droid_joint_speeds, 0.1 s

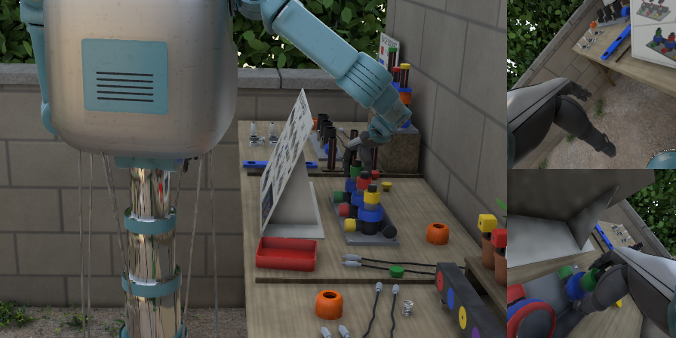R joints -31 52 16 85 96 -48 -70, 266 -495 86, 0 0 -100, 82 58 0, 67, tips 15 7 125, 21 87 126, 4 90 125. L joints 6 4 -65 102 -28 -84 65, 282 -35 94, 0 0 -100, -100 0 0, 96, tips 15 12 123, 21 -106 124, 4 -106 125. Torso joints 519. Base. Camera -1522 -420 670, 95 11 -31, 12 -99 2

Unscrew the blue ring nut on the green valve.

[0.20, -0.11, -0.15, -0.25, 0.00, 0.00, -0.20, 0.27, 0.000, -0.012, 0.004, 0.000, 0.000, 0.000, 0.000, 0.000, 0.000, 0.00, 0.00, 0.00, 0.00, 0.00, 0.00, 0.00, 0.00, 0.000, 0.000, 0.000, 0.000, 0.000, 0.000, 0.000, 0.000, 0.000, 0.000, 0.000, 0.000, 0.00]
